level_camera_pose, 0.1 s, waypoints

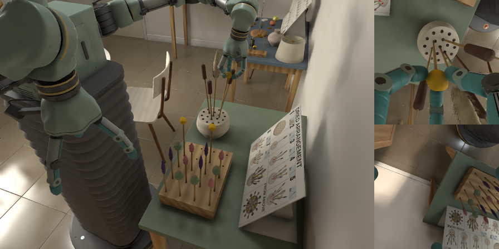R -203 364 330, 0 100 0, 45 0 89, 142, tips 0 -82 147, 71 41 147, -71 41 147. L 143 508 868, -14 99 5, -87 -10 -48, 23, tips 0 19 146, 17 -10 146, -16 -9 146. Base. Camera 862, -2 66 75, 100 4 0
R449591333500600500545500589142t500500500i500500500m500500500 L536627467486599505413490452023t500500500i500500500m500500500 B500500500

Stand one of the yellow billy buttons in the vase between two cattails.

R449591332 L534628468486599505412490453008t500493497i491506496m510505495
